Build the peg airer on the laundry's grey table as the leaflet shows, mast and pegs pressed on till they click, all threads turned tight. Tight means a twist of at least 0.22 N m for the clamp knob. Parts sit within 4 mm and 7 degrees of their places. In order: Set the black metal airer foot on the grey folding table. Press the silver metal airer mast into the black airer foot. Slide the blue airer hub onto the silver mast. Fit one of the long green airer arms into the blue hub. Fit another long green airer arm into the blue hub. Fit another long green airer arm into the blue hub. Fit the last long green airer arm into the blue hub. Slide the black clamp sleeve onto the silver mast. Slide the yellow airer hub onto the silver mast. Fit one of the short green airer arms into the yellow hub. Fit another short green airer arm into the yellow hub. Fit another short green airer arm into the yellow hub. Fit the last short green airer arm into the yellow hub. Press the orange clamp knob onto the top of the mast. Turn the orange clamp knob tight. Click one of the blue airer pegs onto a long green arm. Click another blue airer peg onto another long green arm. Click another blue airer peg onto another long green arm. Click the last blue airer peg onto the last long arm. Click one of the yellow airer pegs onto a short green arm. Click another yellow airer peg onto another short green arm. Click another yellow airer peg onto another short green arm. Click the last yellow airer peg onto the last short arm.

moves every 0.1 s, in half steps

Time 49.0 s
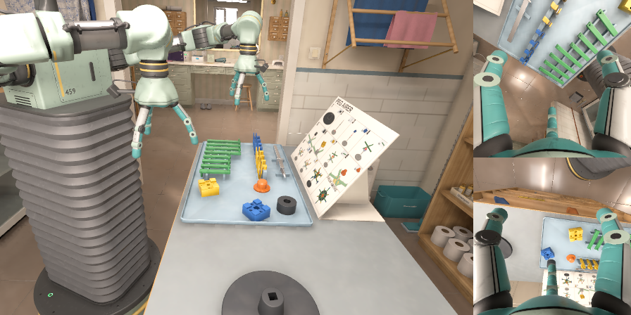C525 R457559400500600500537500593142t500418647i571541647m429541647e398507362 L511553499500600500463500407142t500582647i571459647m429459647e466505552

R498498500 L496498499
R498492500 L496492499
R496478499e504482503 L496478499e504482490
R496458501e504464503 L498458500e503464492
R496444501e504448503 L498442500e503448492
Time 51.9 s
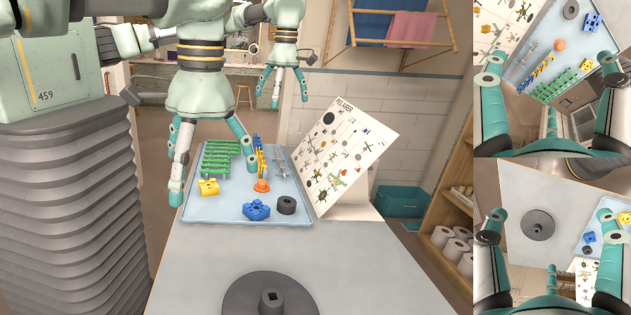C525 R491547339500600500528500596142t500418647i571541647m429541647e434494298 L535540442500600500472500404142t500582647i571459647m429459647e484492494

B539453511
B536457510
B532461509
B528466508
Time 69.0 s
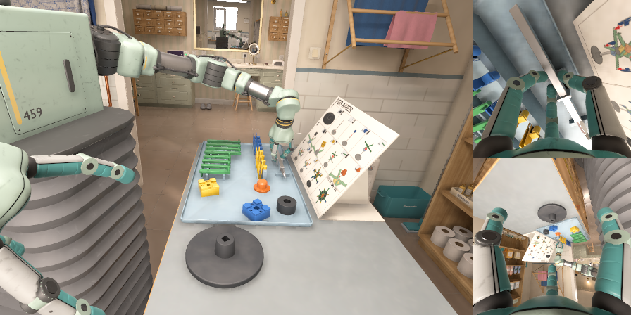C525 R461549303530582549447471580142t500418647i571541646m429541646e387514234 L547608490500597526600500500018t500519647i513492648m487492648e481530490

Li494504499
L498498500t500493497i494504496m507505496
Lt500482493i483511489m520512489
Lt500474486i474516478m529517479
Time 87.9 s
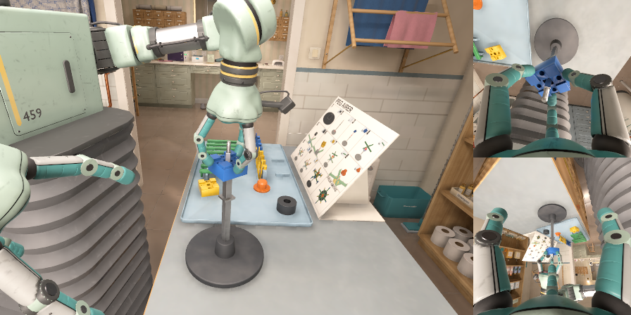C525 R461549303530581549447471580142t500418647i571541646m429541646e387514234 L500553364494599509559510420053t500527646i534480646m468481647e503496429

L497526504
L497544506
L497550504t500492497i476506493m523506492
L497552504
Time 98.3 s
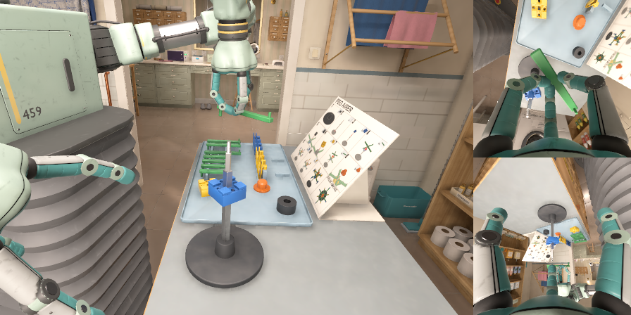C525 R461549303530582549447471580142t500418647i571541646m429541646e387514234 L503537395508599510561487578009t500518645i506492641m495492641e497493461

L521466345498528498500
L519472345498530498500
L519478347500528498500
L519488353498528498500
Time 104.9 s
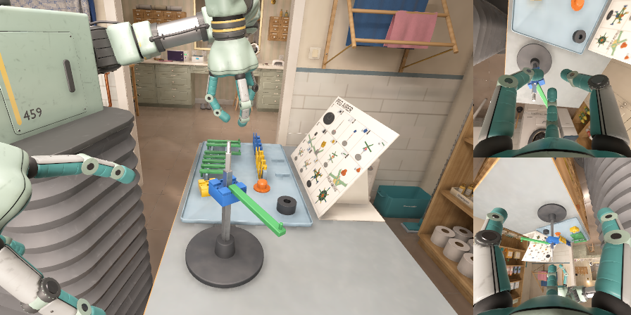C525 R461549303530582549447471580142t500418647i571541646m429541646e387514234 L503537384514598512565482574033t500524646i521488646m479488646e500489446

L473546658499470504500
L473550658500470502500
L475552658498470502500
L475554656498470502500
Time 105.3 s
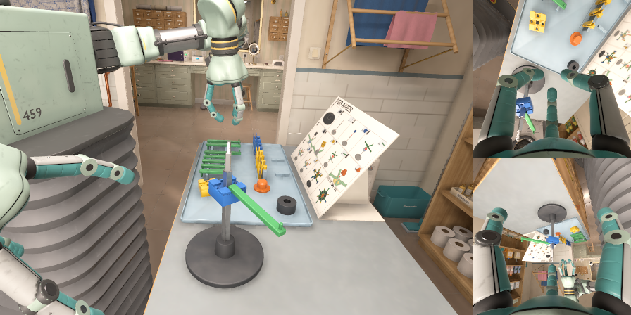C525 R461549303530581549447471580142t500418647i571541646m429541646e387514234 L499547414510599513548484586033t500524646i521488646m479488646e493498473

L475556656499470504500
L473560654499470504500
L474564652500470502500
L474566648500472502500
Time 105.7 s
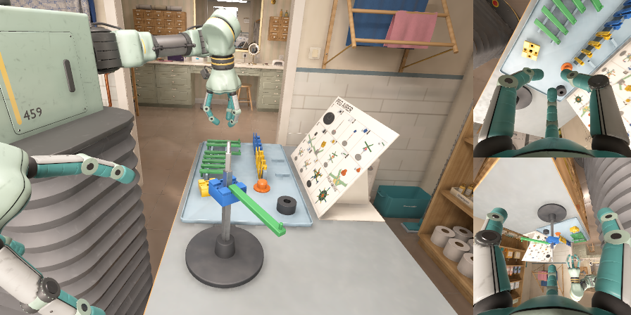C525 R461549303530581549447471580142t500418647i571541646m429541646e387514234 L495558441506599513532486594033t500524646i521488646m479488646e475507498

L475570646500472502500
L477574646500472502500
L477578644498472502500
L478582640498474500500
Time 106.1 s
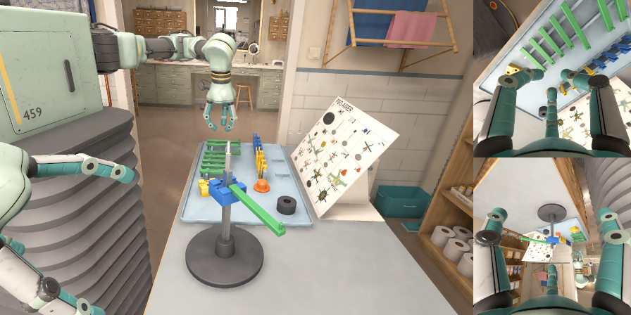C525 R461549303530582549447471580142t500418647i571541646m429541646e387514234 L491571466502599512516488598033t500524646i521488646m479488646e451513514

L477590634500476500500
L478596626500476500500
L481600608500480500500
L483598584500484500500
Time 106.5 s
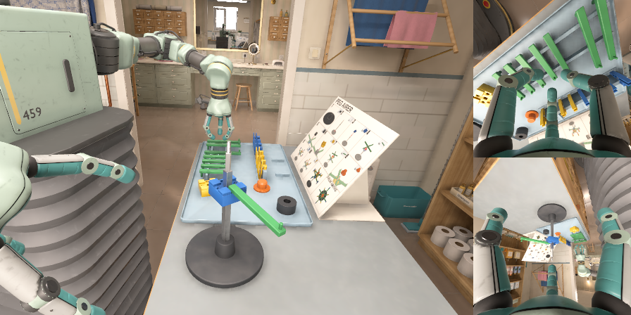C525 R461549303530582549447471580142t500418647i571541646m429541646e388514234 L489586486500599512504488599033t500525646i521488646m479488646e433513520

L489582553500490500500
L493562527
L496534510
hold
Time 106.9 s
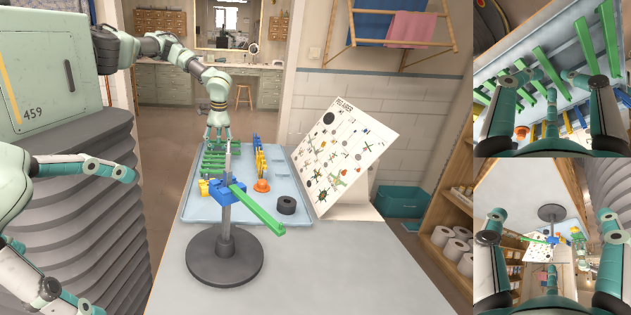C525 R461549303530582549447471580142t500418647i571541646m429541646e388514234 L487599493500599512500488599033t500525646i521488646m479488646e432513520

hold
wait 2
L498498500
L498506498
L499520496
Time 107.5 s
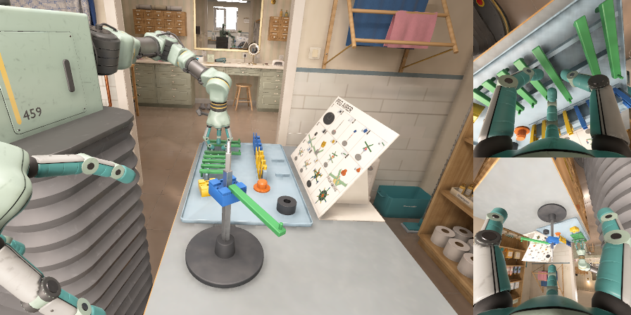C525 R461549303530582549447471580142t500418647i571541646m429541646e388514234 L487600493500599512500488599033t500525646i521488646m479488646e433513520

L497532493t500498499i498501499m502501499
L499536496t500490497i488507495m512507495
L498532498t500496500i497502500m503502500
L498524500t500500501i500499501m499500501
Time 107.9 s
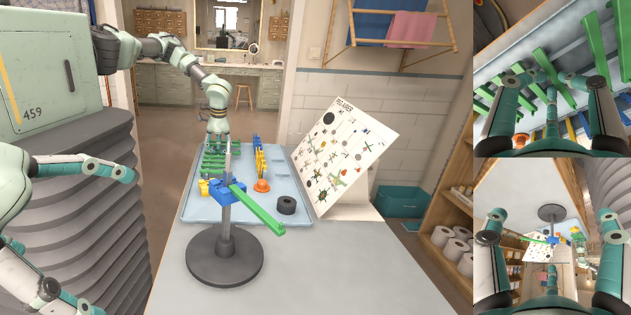C525 R461549303530582549447471580142t500418647i571541646m429541646e388514234 L488606492500599512500488599018t500518645i515492644m486492644e435515519

L496514499t500499500i499501500m501501500
Li497502498m504502498
Lt500494497i494504497m507504497
Lt500494498i494504498m506504498
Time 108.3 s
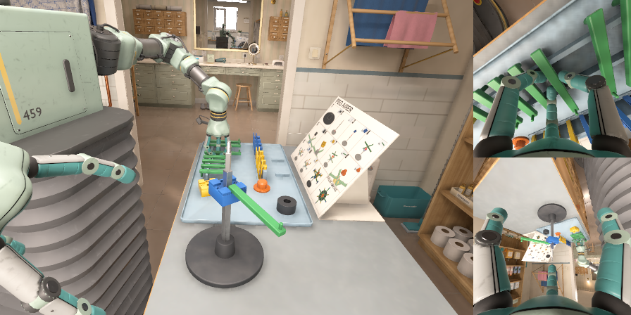C525 R461549303530582549447471580142t500418647i571541646m429541646e388514234 L487608492500599512500488599020t500520645i515491644m486491644e436515519

Lt500493498i494505498
Lt500492497i494505497m505505497
Lt500491497i494506497m506506497
Lt500489496i493507496m507507496
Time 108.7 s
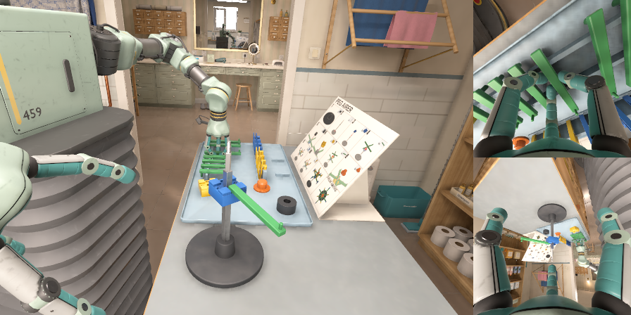C525 R461549303530582549447471580142t500418647i571541646m429541646e388514234 L487608492500599512500488599017t500519646i512491644m487491644e436515519

Li492508496m508508496
Lt500487495i492509495m508509495
Lt500486493i491509494m509509494
Lt500485493i493509495m507509495
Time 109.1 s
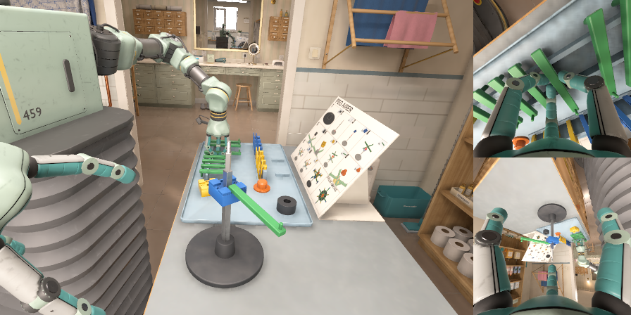C525 R461549303530582549447471580142t500418647i571541646m429541646e388514234 L487608492500599512500488599013t500519646i509492643m490492644e436515519

Lt500484492i493510494m508510494
Lt500483492i492511494m508511494
L498500498t500482491i491512493m509512493
hold
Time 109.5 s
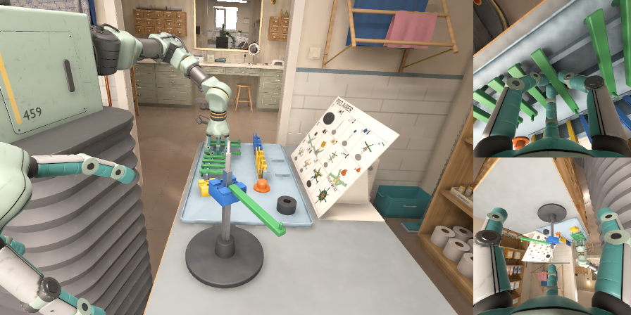C525 R461549303530582549447471580142t500418647i571541646m429541646e388514234 L487608492500599512500488599012t500519646i509493643m491493643e436515519

Lt500480490i491513492m510513492
Lt500479489i490514491m510514491
Lt500478488m511515491
Lt500477487i489515490m511515490
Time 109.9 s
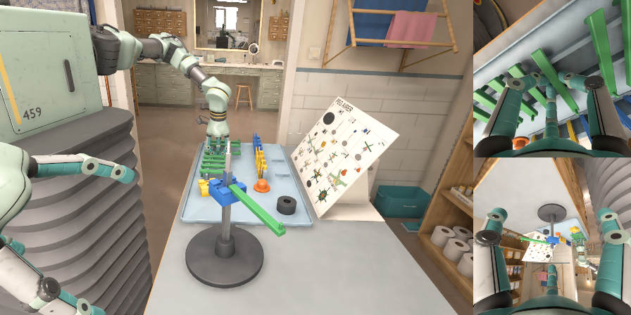C525 R461549303530582549447471580142t500418647i571541646m429541646e388514234 L487608492500599512500488599011t500519646i508493643m491493643e436515519

L498494500t500476486
L498476500t500475485i488516489m512516489
L498450498500498500500
L502412486t500474485i487517488m513517488
